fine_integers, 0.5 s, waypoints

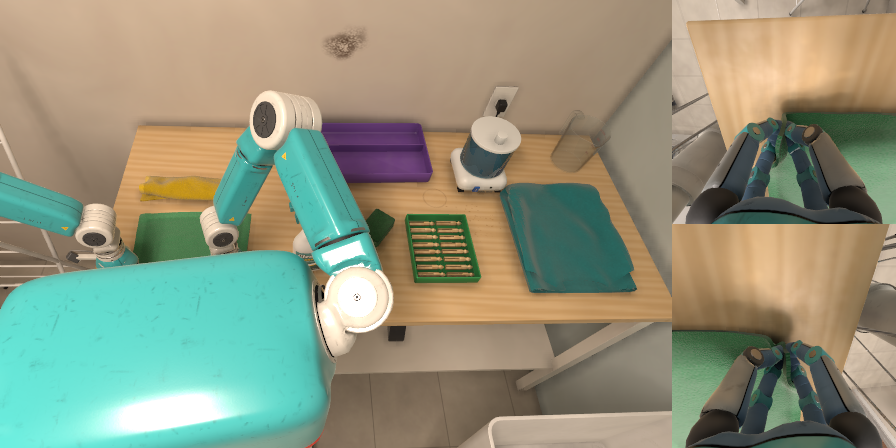R 286 -50 26, -10 1 -99, -60 80 7, 0, tips 0 -5 123, 8 0 124, 0 8 125, -5 0 126. L 319 190 27, -11 1 -99, 80 60 -8, 1, tips 0 5 124, 6 0 123, 0 -9 126, -7 0 126. Base. Camera -204 -152 992, 54 -15 -83, -18 -98 7
28646,-4959,2606,9687,-28904,-692,0,0,-518,12255,844,0,12368,0,821,12509,-529,0,12571,31943,19048,2652,-13577,-27184,536,72,0,469,12356,642,0,12293,0,-944,12633,-714,0,12614,0,0,0

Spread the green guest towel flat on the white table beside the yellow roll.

27870,-5243,1951,10142,-28731,-672,6937,0,-4015,12338,4138,0,12335,0,4117,12291,-4146,0,12294,31169,19304,1986,-13555,-27177,549,6936,0,4043,12219,4100,0,12252,0,-4095,12185,-4119,0,12242,4,0,0
